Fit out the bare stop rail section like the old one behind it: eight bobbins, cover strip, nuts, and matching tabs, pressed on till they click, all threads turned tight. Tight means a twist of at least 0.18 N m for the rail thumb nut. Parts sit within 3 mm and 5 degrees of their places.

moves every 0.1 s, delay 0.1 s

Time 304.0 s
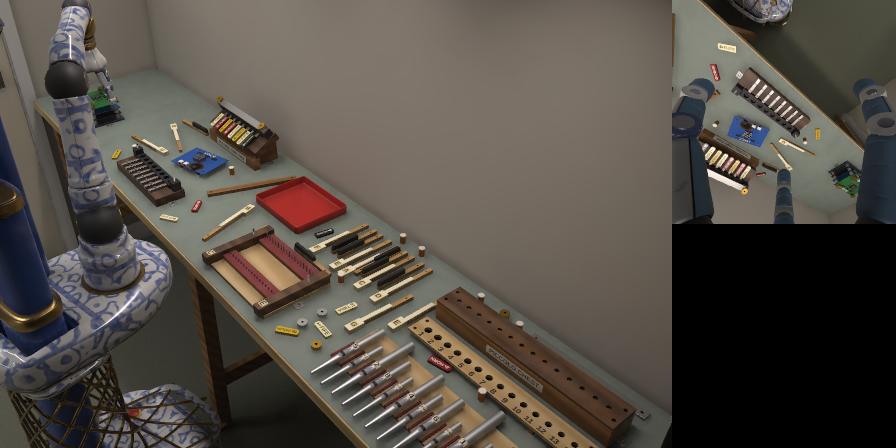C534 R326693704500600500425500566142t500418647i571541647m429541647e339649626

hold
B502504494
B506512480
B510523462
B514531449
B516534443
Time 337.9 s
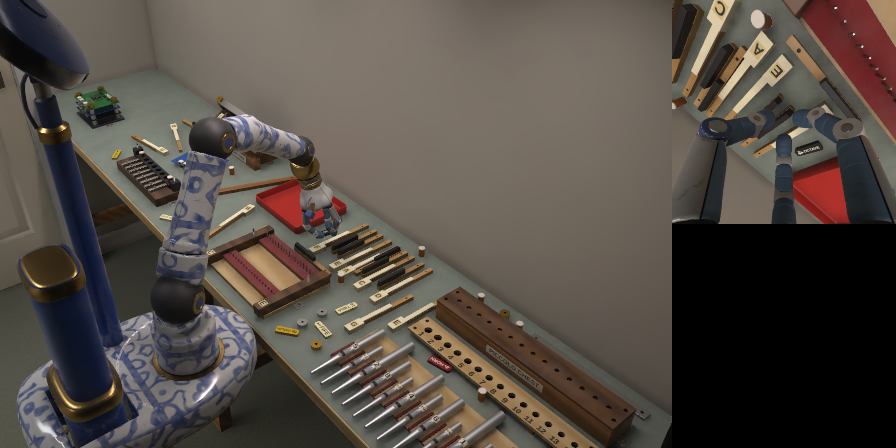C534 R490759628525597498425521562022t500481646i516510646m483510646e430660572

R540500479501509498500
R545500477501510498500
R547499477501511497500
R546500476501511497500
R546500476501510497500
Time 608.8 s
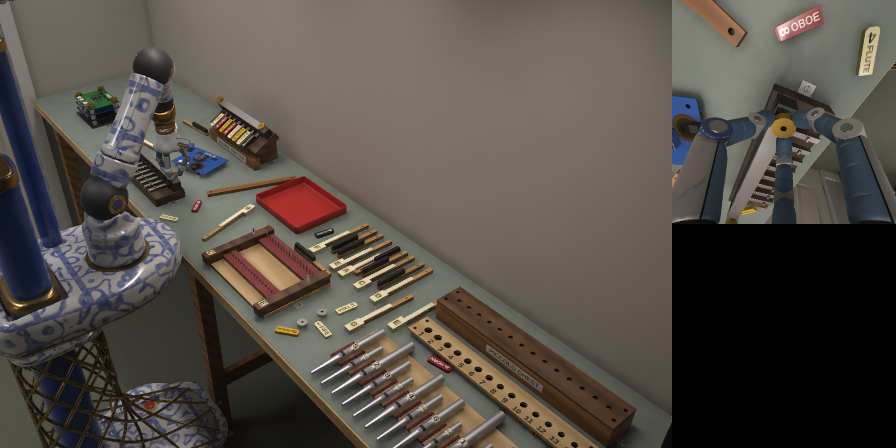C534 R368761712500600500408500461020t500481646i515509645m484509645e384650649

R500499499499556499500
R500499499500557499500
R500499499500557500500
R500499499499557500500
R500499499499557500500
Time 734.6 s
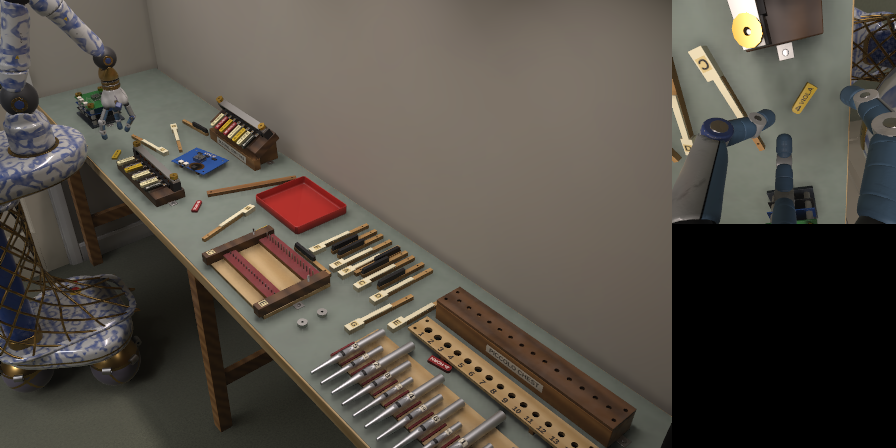C534 R308757785502600499400502501055t500481647i560535647m484510646e263631759

R484523518500463501500
R488523510501477501500
R494520504501491501500
R498511500
R500503500
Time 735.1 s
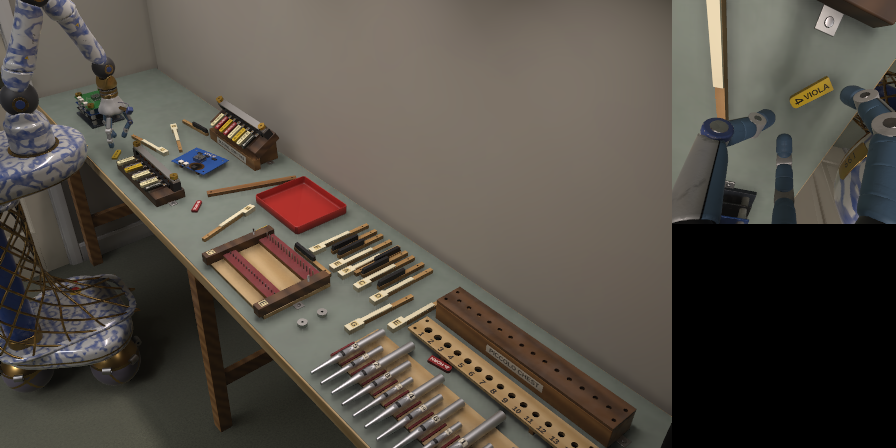C534 R302768792500600499410499456055t500481647i560535647m484510646e273635765

R500500499500500500500
hold
R500500500t500509500i506503500m508495501
Rt500511500
Ri506503500m509495500
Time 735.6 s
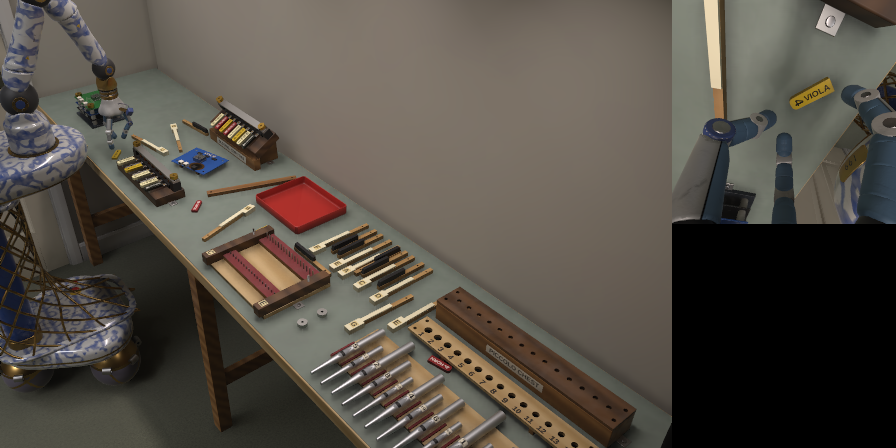C534 R302769792500600499410499456053t500485647i562536647m486508647e274635765

Ri502501500
hold
hold
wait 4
R499508499
R499517498
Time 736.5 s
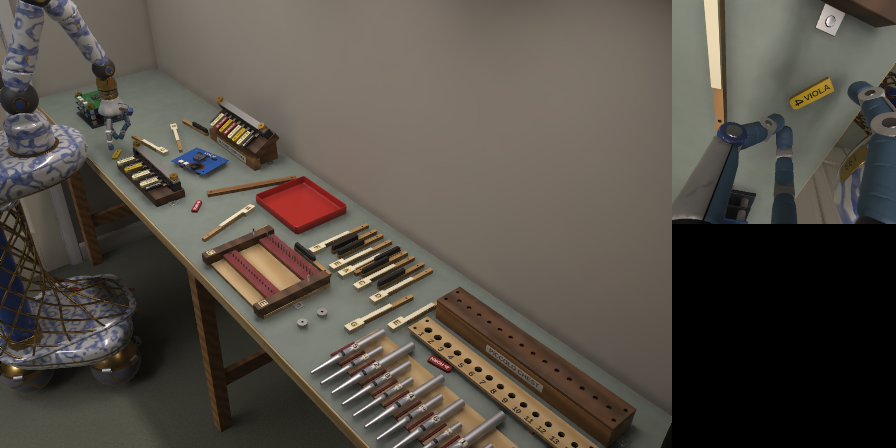C534 R302769792500600499410499456046t500492647i566538647m493505647e274635765

R499521497
R498520497500499499500
R498515499
R500509500
R500504500
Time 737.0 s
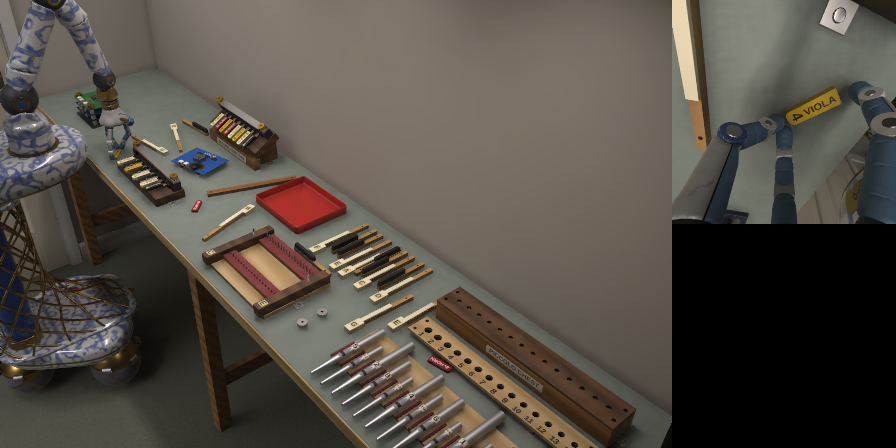C534 R301778791500600499411500455046t500492647i566538647m493505647e281639772

R500501499
Rm500499500
hold
Rt500501499i496498500m501499499
Ri491495502
Ri491494502m502498498
Ri491495502m502498499
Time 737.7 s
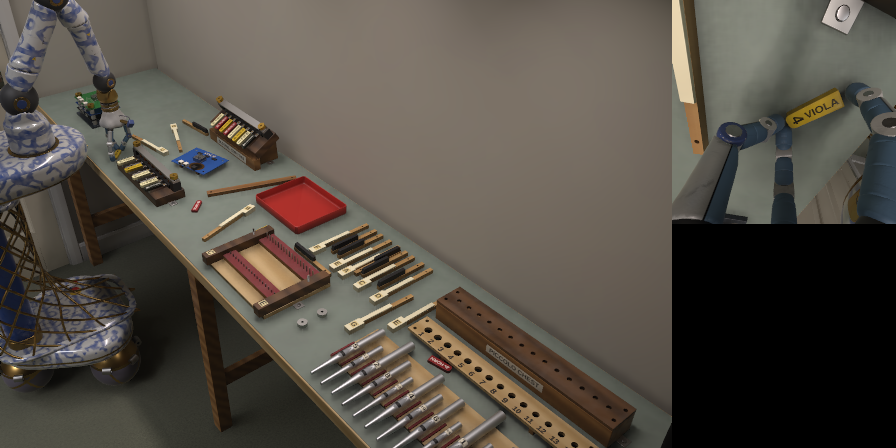C534 R301779791501600499411500455043t500492646i563536647m493504647e282640772

Ri492496501m501499500
Ri491495501
Rt500500501m501500500
hold
Rt500502500m501501500
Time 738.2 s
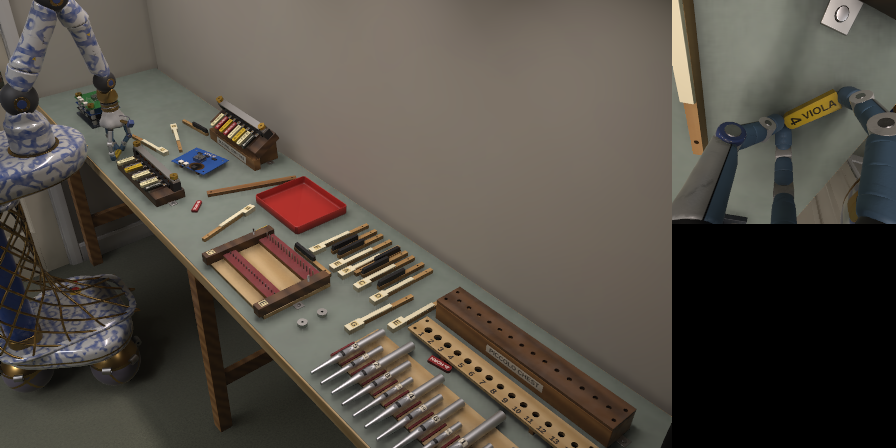C534 R301779791501600499411500455039t500491647i557533648m493503647e282640772

Rm502502500
Rm502502499
Rt500502499m503502499
Rt500502498
R500499501
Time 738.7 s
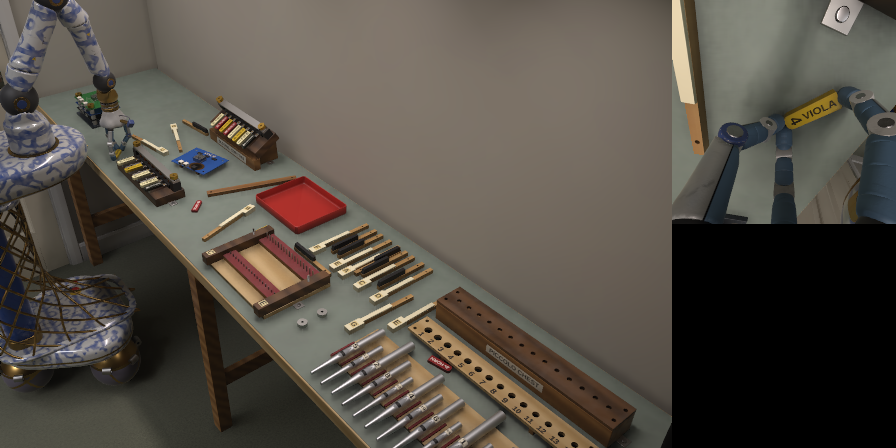C534 R301779791501600499411500455039t500492647i557533648m492505647e282640772

R502492501
R504485501500501500500
R505480501500504500500
R508478500500508500500
R511476496500514500500
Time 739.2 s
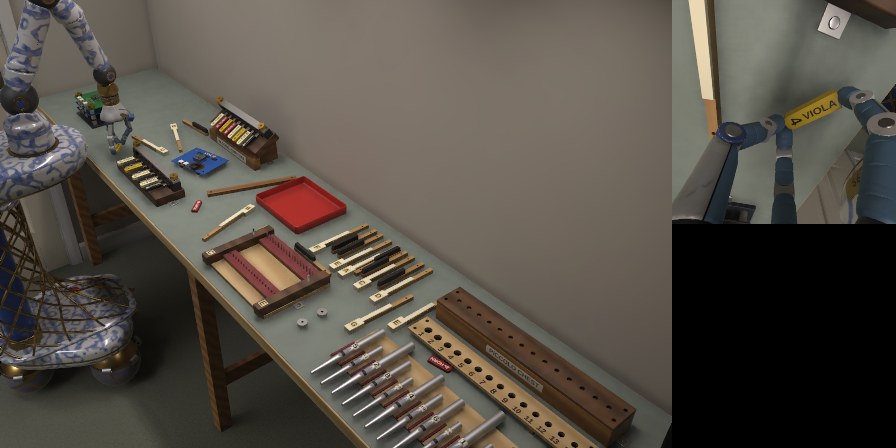C534 R303772791501600499409500459039t500492646i557533648m493505647e278637768

R514476491500520500500
R515478484501529499500
R515481476501538499500
R515485469500544499500
R516488466500549499500
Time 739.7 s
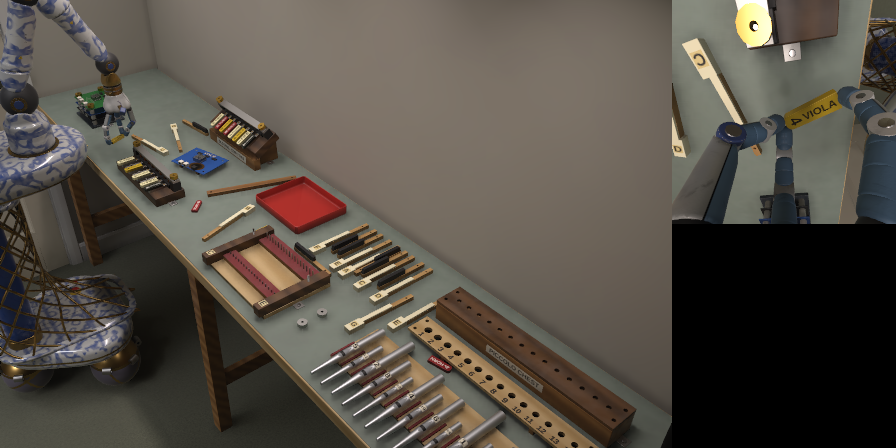C534 R311761783502600500401502511039t500492646i557533648m493505647e268632760

R516491465501552499500
R515494463501552499500
R512497463501551499500
R510499464501551499500
R508500465502551499500
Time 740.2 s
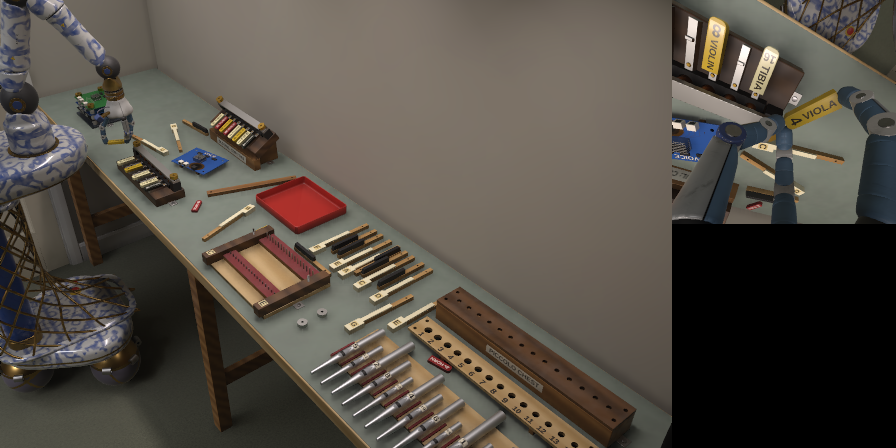C534 R318757763503600501455501589039t500492646i557533648m493505647e265631755

R507500465502550499500
R507500466502550499500
R508500467502551499500
R511501467503552500500
R513501467503551500500
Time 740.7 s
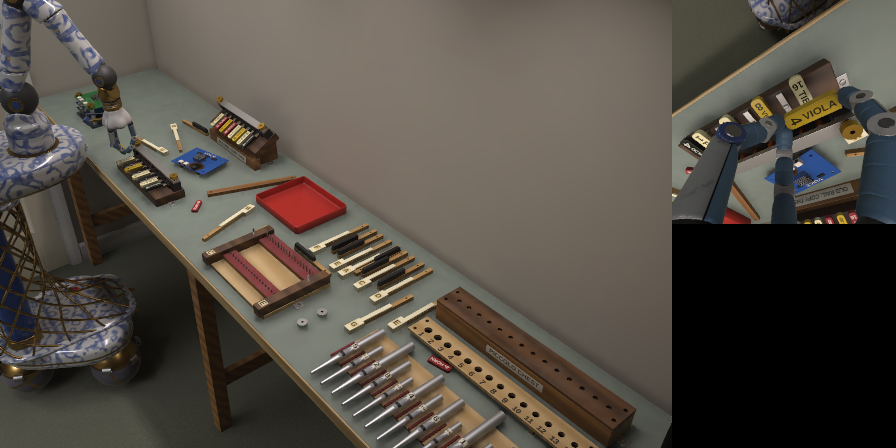C534 R322757744506600502549496587039t500492646i557533648m493505647e267632752

R515502467503551500500
R515503467503552500500
R515504467504551500500
R514506468504551500500
R512510472503544500500
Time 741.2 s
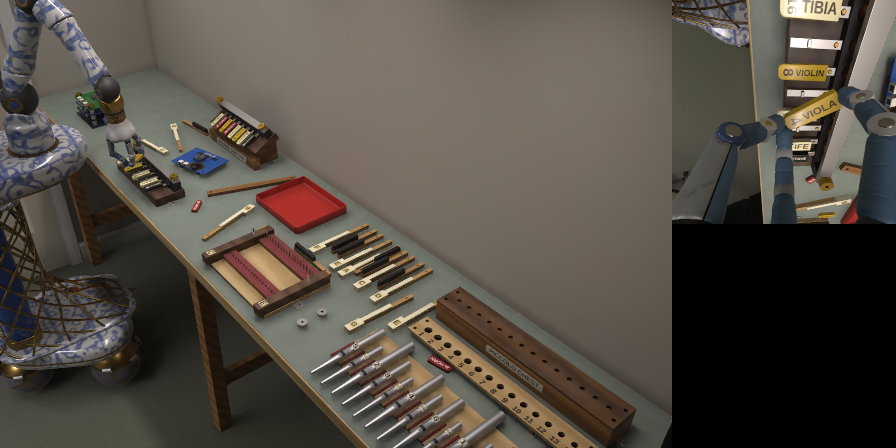C534 R330759725507600503600493506039t500492646i557533648m493505647e277635750

R510514477502536499500
R507517485502523499500
R503517494501509500500
R500510499500502500500t500500501m501499500
hold
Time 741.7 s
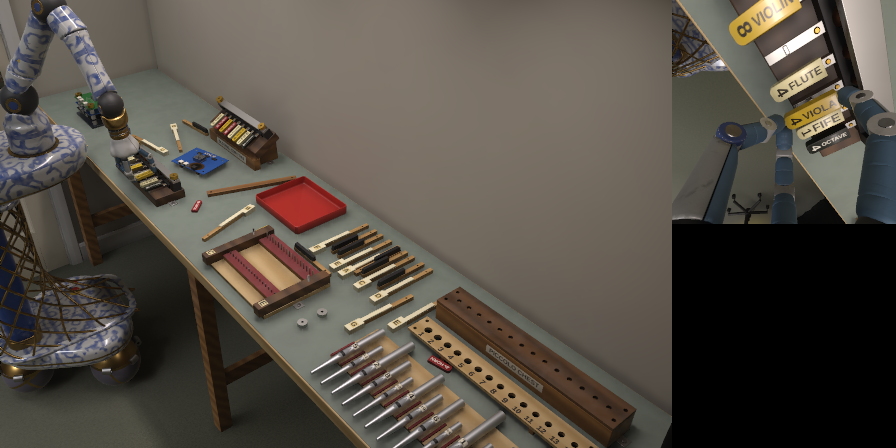C534 R334767716508600503592494461039t500492646i557533648m493505647e289641747

Rt500500502m501498500
R500500501m503499499
Rt500502499
R500500500t500503497m505501498
R501500500500499500500
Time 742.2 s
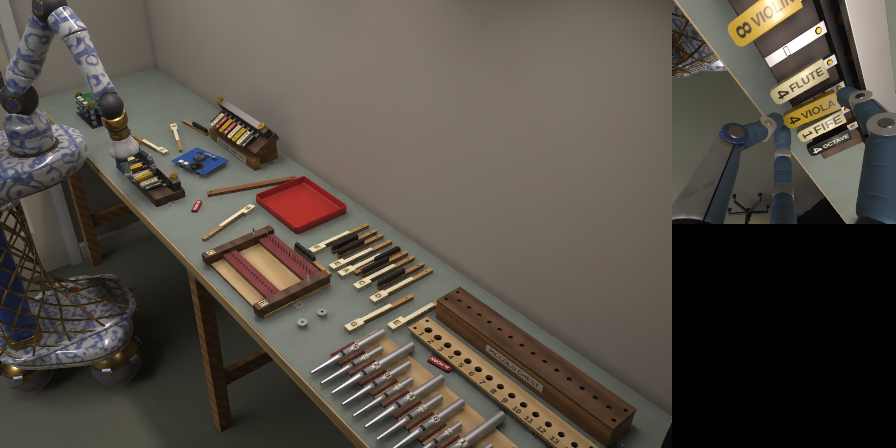C534 R334767717509600503592493461039t500491648i557533648m492503647e289641747

R502501501500498500500
R501502501
R500503500
R500504500
R500504500
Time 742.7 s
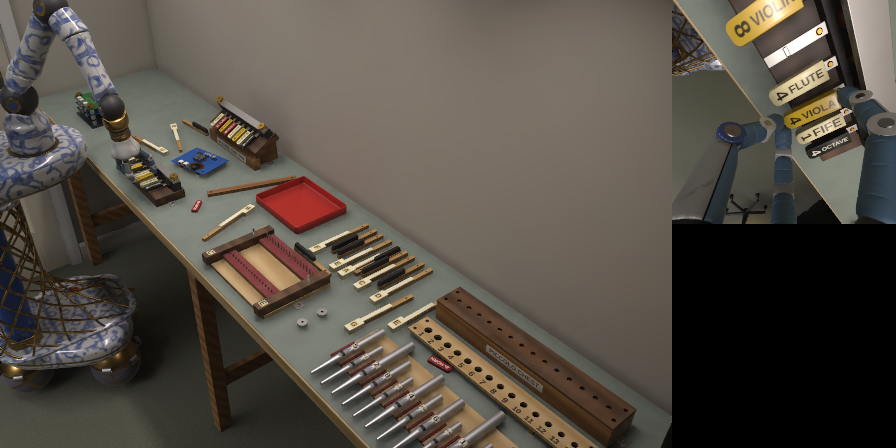C534 R334768717509600503592493462039t500491647i557533648m493503647e290641747

R500502500
R500501500t500501500m500501500
hold
Rt500502500m501502499
Rt500503499
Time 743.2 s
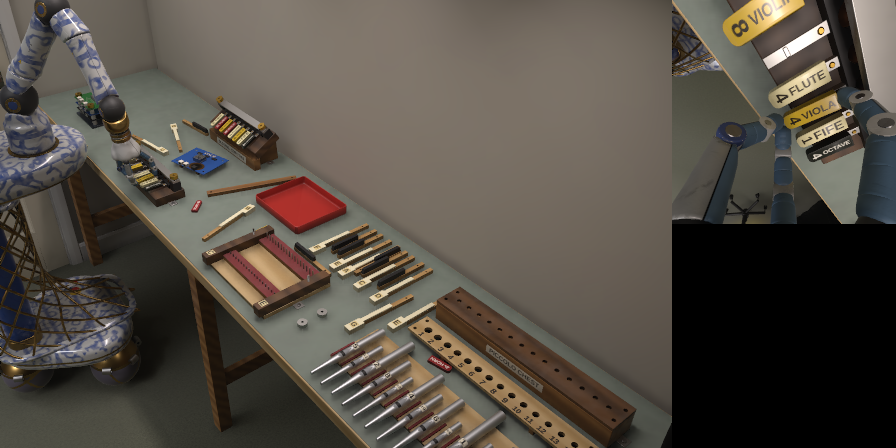C534 R334769717509600503592493462040t500491647i557533648m492503647e291642746

Rt500493498i503502500m495505500
Rt500493499i504502500m495504500
Rt500493499i505503500m494504500
Rt500490500i502501500m493503500
Rt500494500i500499499m495502500
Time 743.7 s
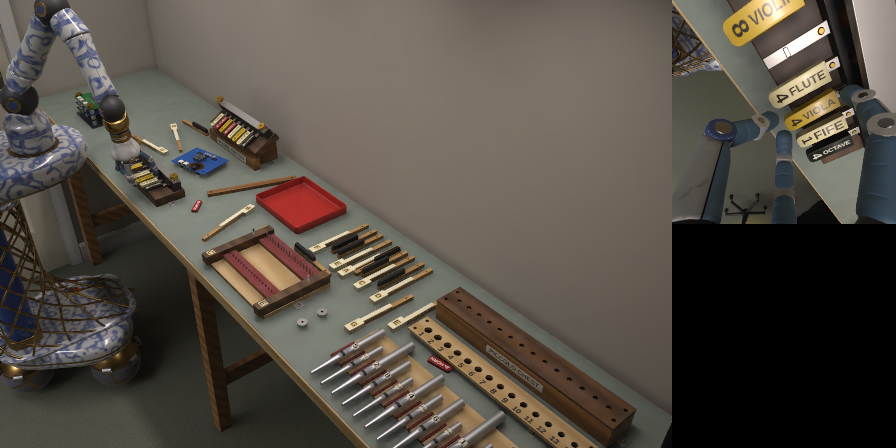C534 R334769717509600503592493462052t500484646i561536648m487508646e291642746

Rt500497501i499499499
Rt500501501
Ri500500499
Rt500501500
Rm501500500
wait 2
R500492500
R500482500
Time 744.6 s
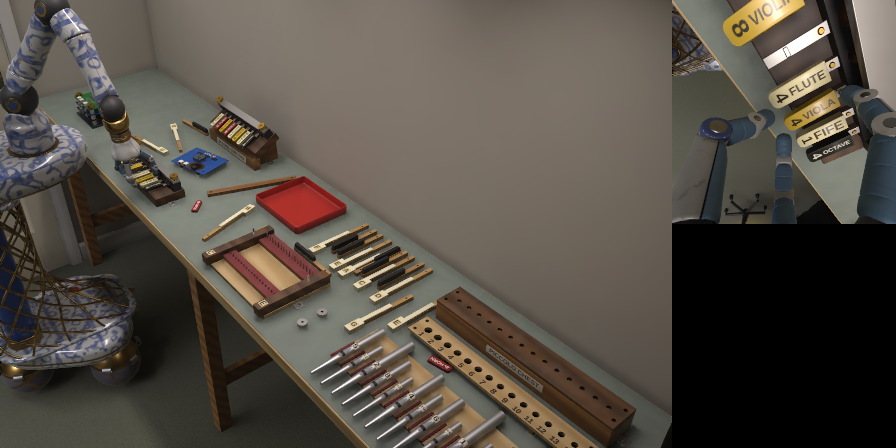C534 R334769717509600503592493462056t500481647i560535647m484509646e291642746

R500473500
R500466500
R500463500
R500464500
R501473500
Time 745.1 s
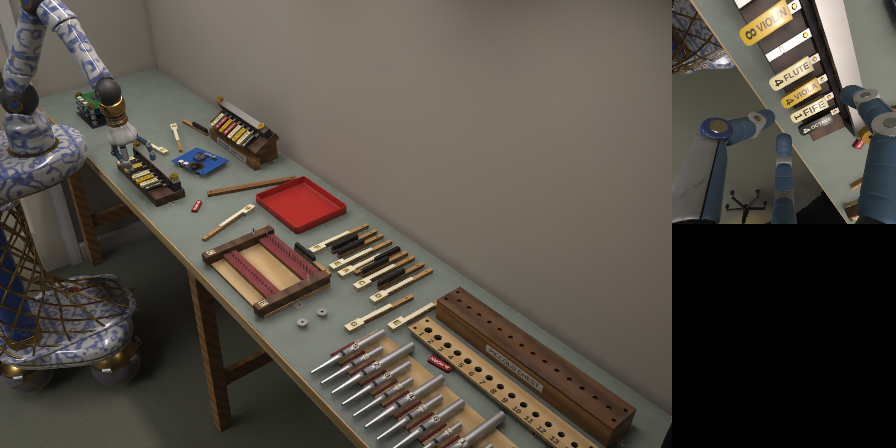C534 R334754717509600503592493462056t500481647i560535647m484509646e280636749

R501482500
R501491500
R500497500
hold
hold
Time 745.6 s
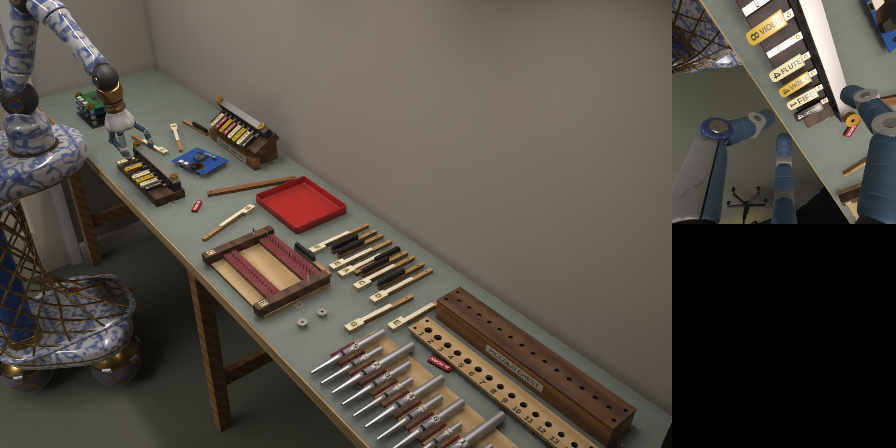C534 R334745717509600503592493462056t500481647i560535647m484509646e274634750

R501500501
R504499506
R511499515500502501500
R518498527500505502500
R524498539500506502500
R527498551500508502500e510505513
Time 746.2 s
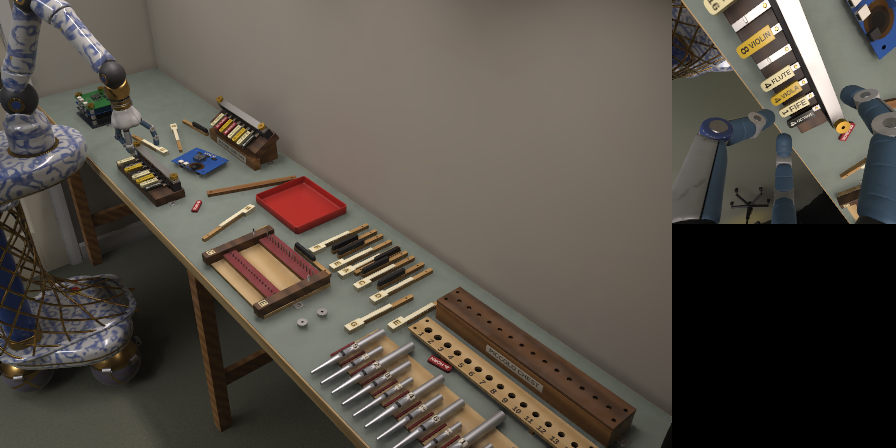C534 R339745723507600503591495459056t500481647i560535647m484509646e276634752

R528497563499510503500e511506514
R524497572499510503500e511506518
R519497581500511502500e510507521
R513497588500513501500e509508522
R505497588500513501500e507508522
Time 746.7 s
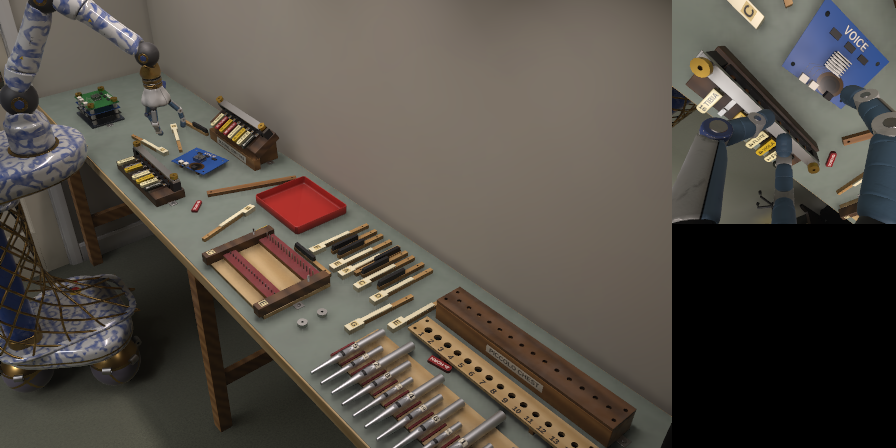C534 R353743759502600500582499443056t500481647i560535647m484509646e282638762

R497497587500513501500e506508522
R491497580501513500500e503507521
R486496572501512500500e501507519
R484496559501510500500e501506515
R486497546501508500500e500504512
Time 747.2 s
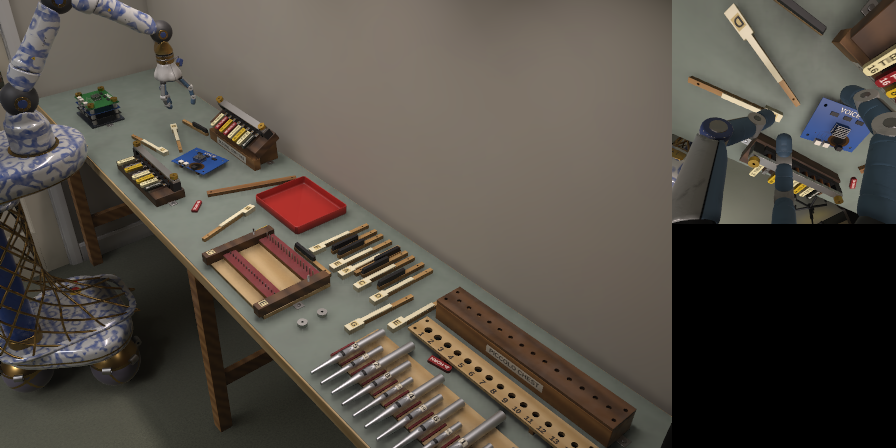C534 R351741804500600499567499425056t500481647i560535647m484509646e285643774

R490498531501506500500e500503508
R494499516
hold
hold
hold
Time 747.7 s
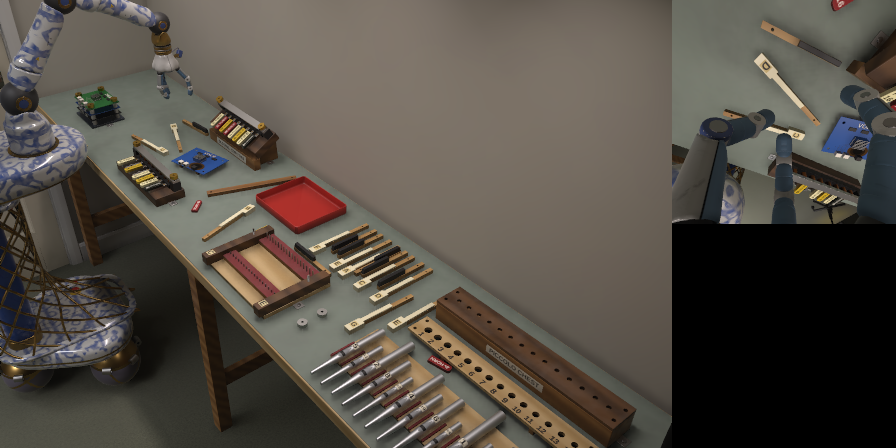C534 R347740819500600499560500420056t500481647i560535647m484509646e285644779

hold
R505499504
R512501509
R522510516
R529519521
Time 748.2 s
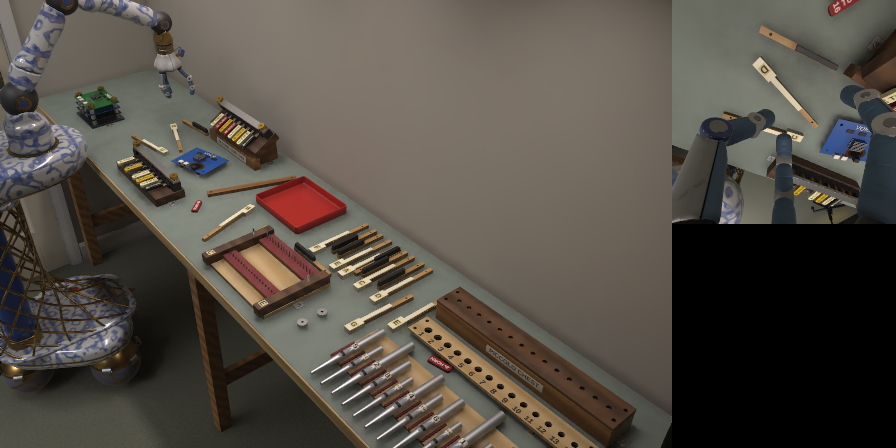C534 R349741821500600500560500420056t500481647i560535647m484509646e287646780

R533525524501500499500
R534527525
R533528524
R532528523
R529529521
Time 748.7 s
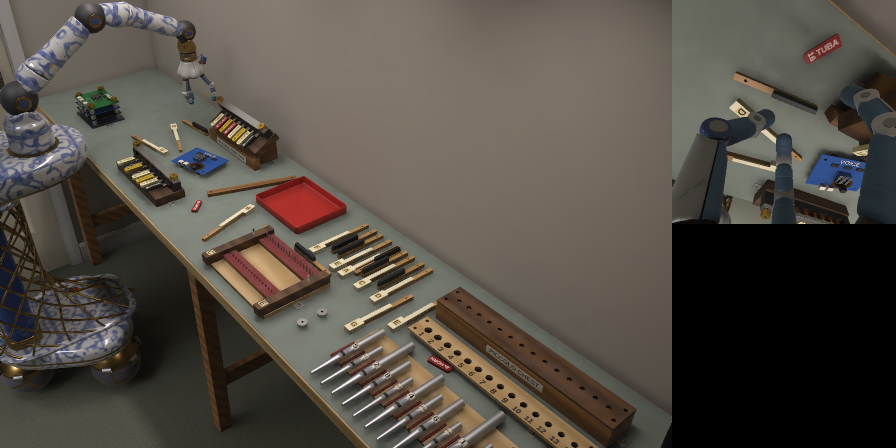C534 R367753833500600500560500420056t500481647i560535647m484509646e303666791

R524529517
R515526511
R507521505501501499500
R503511502
R501503500
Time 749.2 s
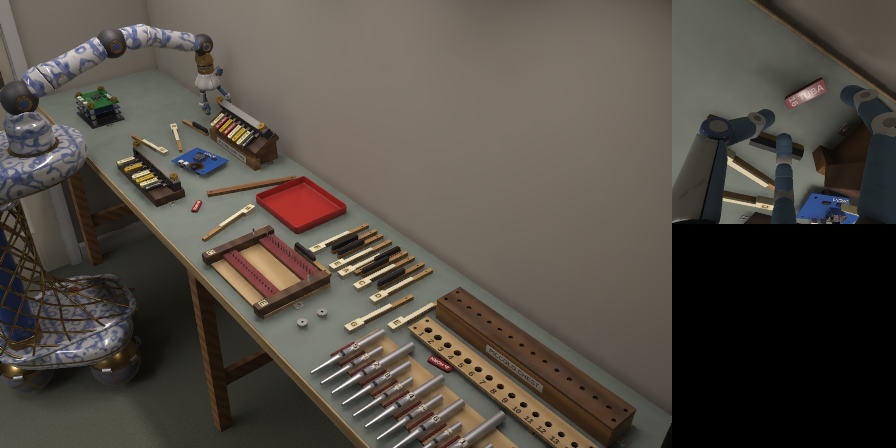C534 R377768841500600500560500420056t500481647i560535647m484509646e311687797

hold
R500500500
hold
Rt500510500i506503500m508495500
Rt500511500
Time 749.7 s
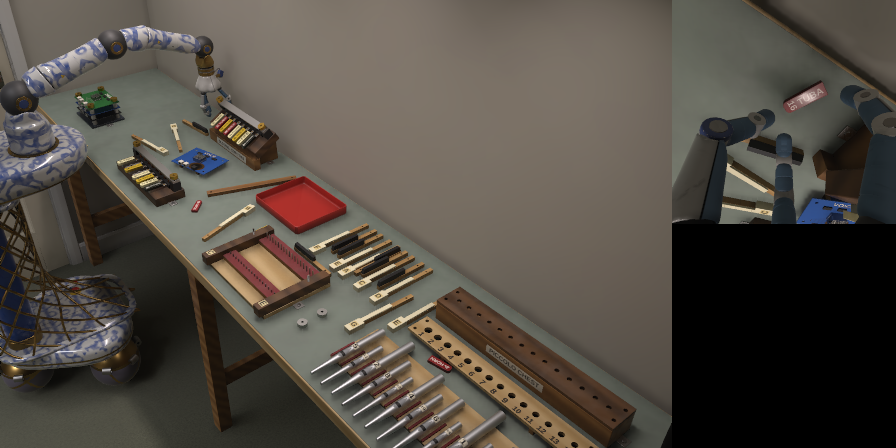C534 R378769841501600501559500419056t500481647i560535647m484509646e311688797

Ri505503500m508495500
hold
hold
Rt500501500
hold
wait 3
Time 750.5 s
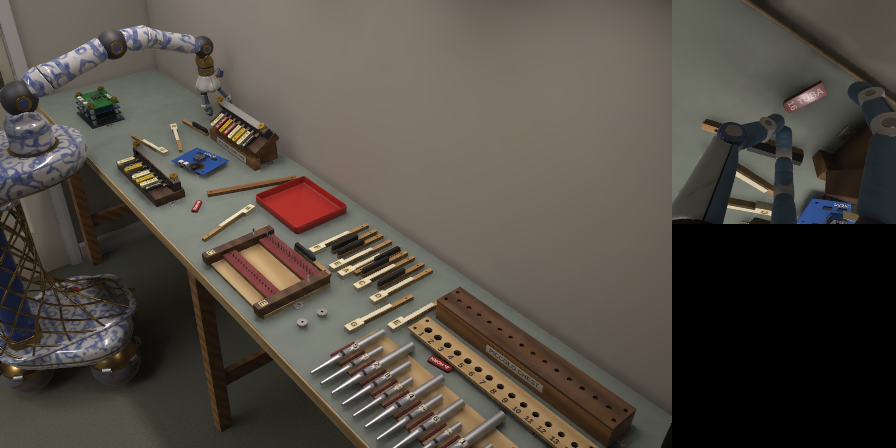C534 R378769841501600501559500419046t500492647i566538647m492504647e311688797

R499508499
R498517499500499499500
R498520499
R498519498499500500500
R499514499
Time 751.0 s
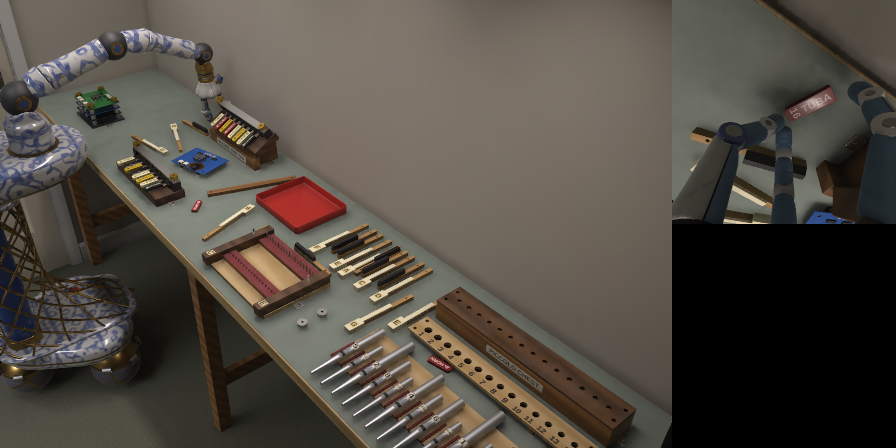C534 R377776841501600500560500420046t500492647i566538647m492504647e311689797

R500510500
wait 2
Rm502499500
hold
Rm503499499
R500501500
R500500500
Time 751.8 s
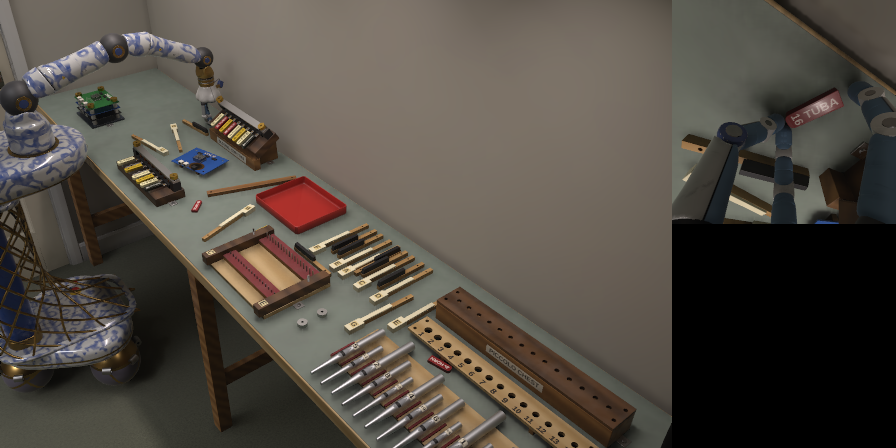C534 R377779840501600500560499420046t500492647i566538647m493504647e312691798

Rm503500498
Rm501500499
hold
Rm499499500
Ri495497501
Ri491494502
Ri491495502
Ri492495501
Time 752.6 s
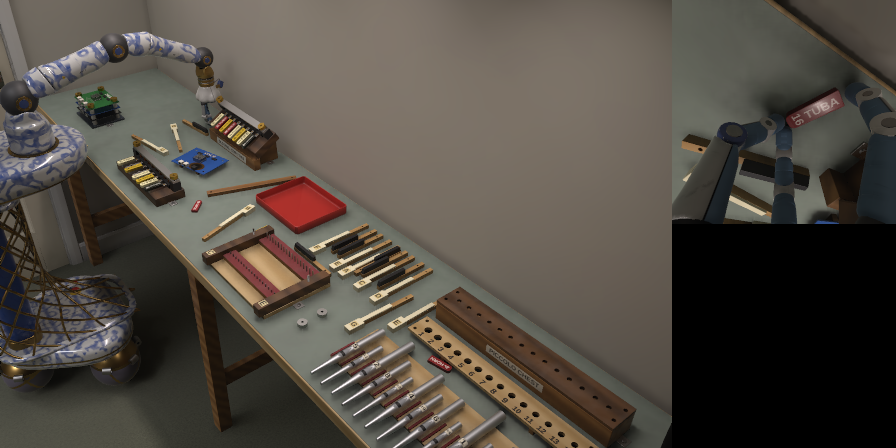C534 R377779841501600500560499420043t500492647i562536648m493504647e312691798

Ri493496501
Ri491495501
Ri489494501m501500500
Rt500501499i489494501m502500500
Rm503500500
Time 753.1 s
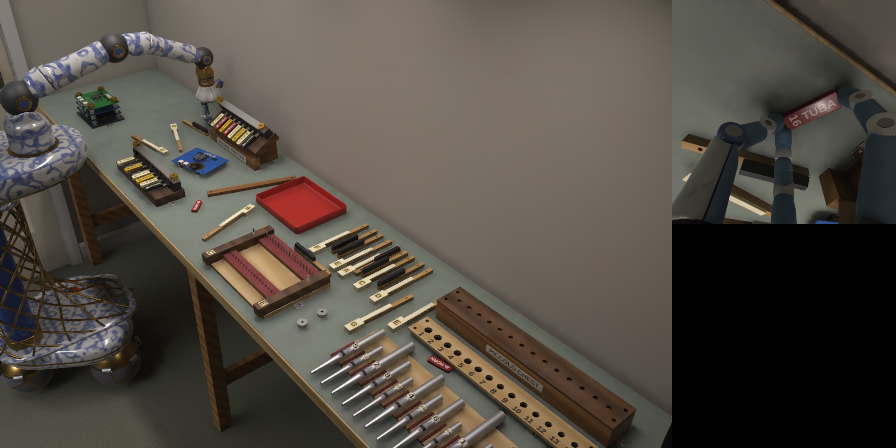C534 R377779840501600500560499420040t500491647i557533648m492504647e312691798

Rt500502498m505501499
Rt500504498m506501498
hold
hold
R500492500
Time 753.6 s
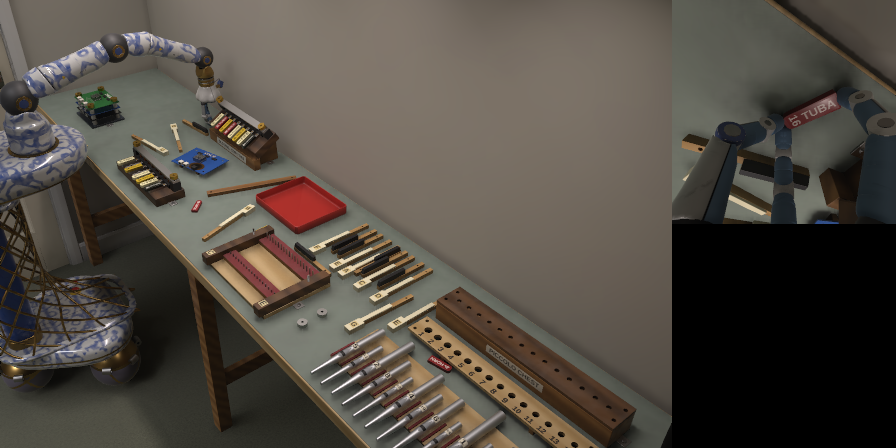C534 R377779840501600500560499420039t500491646i556533648m493504647e312691798

R500484500
R499479498
R498478496
R496476494500499500500
R495475491500498500500
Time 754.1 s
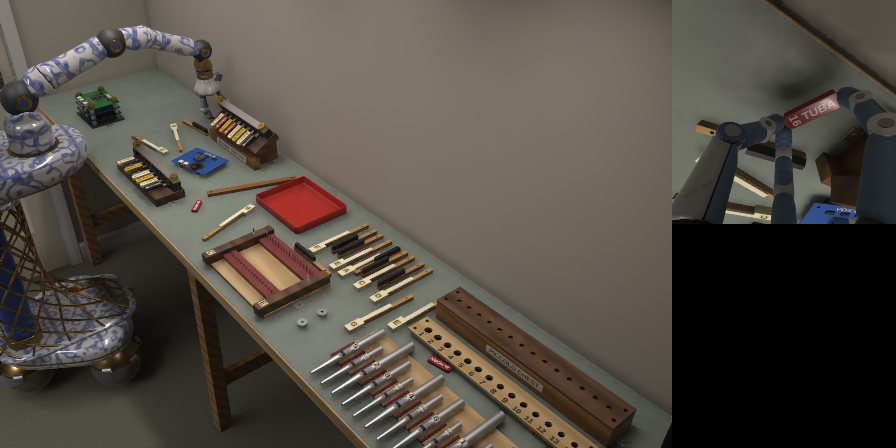C534 R376771840501600500560499420039t500492646i557533648m493504647e311685797

R492475486500498500500
R489475481499497500500
R485478475499496499500
R482482470500495499500
R479486465500495499500
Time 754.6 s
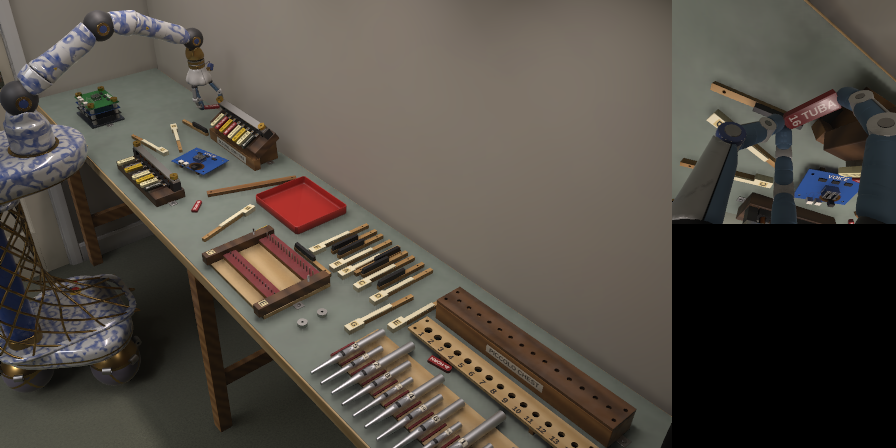C534 R371758831503600500564498423039t500492646i557533648m493504647e305668791

R477490462499494500500
R475494459499493500500
R474497456499493499500
R473499454499493499500
R473500454499493499500
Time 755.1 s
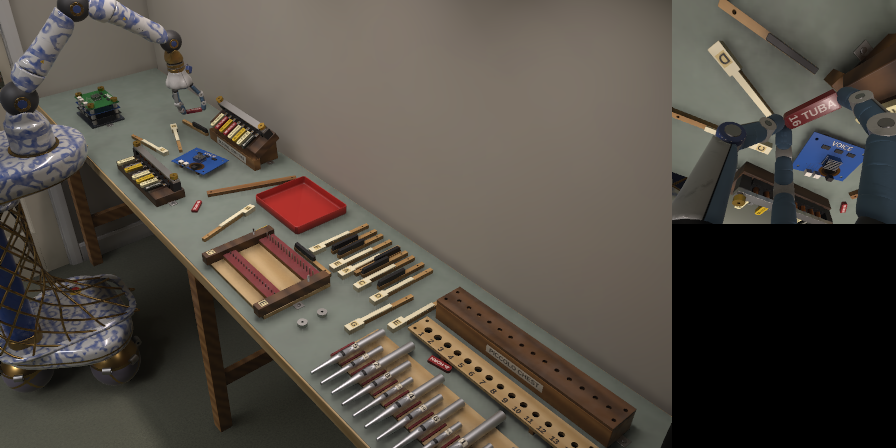C534 R358753809505600500572496431039t500492646i557533648m493504647e293649777

R473500454499493499500
R473499454499493500500
R473500454498493500500
R473500454498493499500
R473500455499493499500
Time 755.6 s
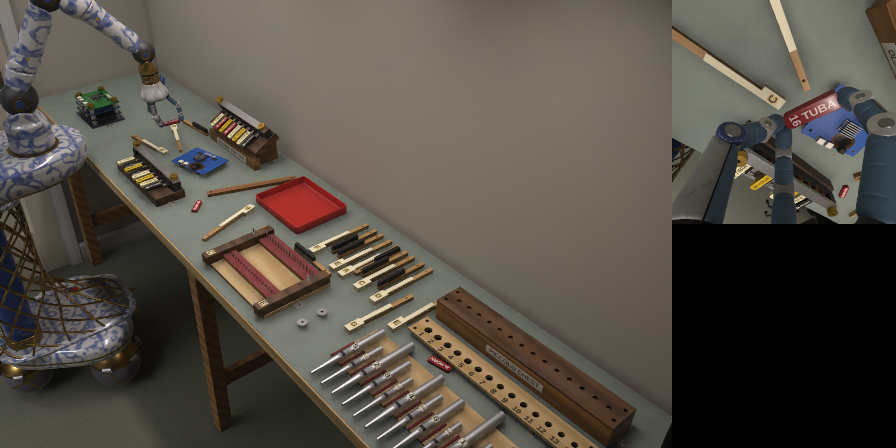C534 R343753784508600500581493442039t500492646i557533648m493504647e280637764

R473500454499493499500
R475500456499493500500
R476501458498494500500
R481504459498494499500
R485507460499494499500
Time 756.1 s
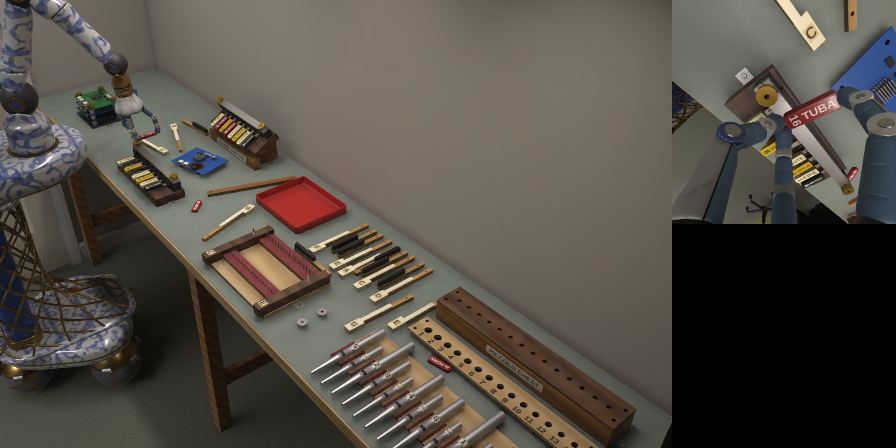C534 R328754760511599499588490453039t500492646i557533648m493504647e267631754

R487510465499495500500
R486513469499496500500
R485516477499497500500
R486519486499498500500
R491519494
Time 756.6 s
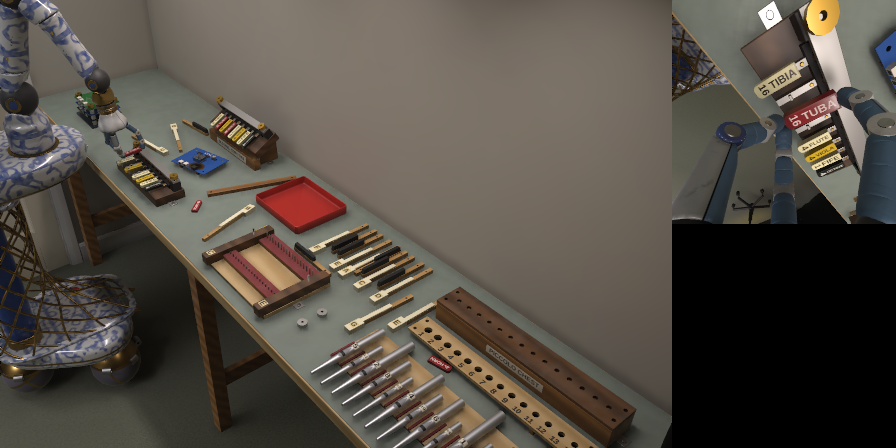C534 R319760742512599500591489461039t500492646i557533648m493504647e266631749

R496516498
R498510500
hold
hold
hold
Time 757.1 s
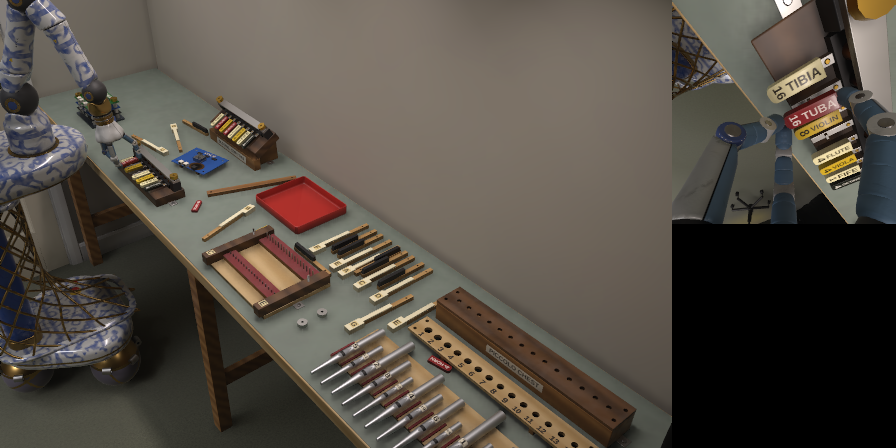C534 R316767741512599499592489462039t500492646i557533648m493504647e272633749

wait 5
R500499500
Re494502499
Re489506499
Re485509501
R501499500e482511501
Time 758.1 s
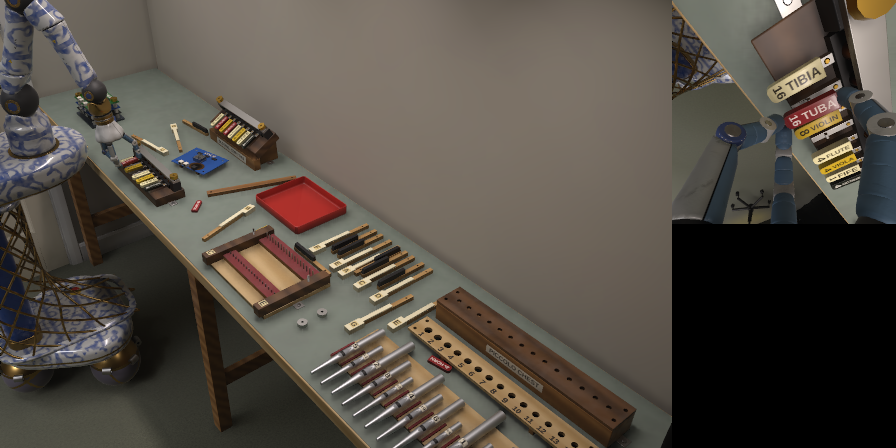C534 R317767741512599499592489462039t500492646i557533648m493504647e269634748

Re480513501
Re479514501
Re480515501
Re482515501
R500500500e485513500
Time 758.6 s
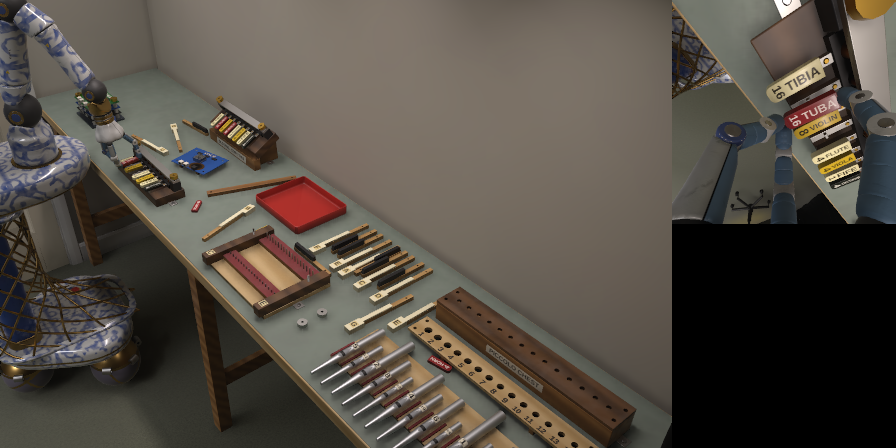C534 R317767741512599499592488462039t500492646i557533648m493504647e259641749

Re488511500
R500501500e493508500
Re497505500
hold
hold
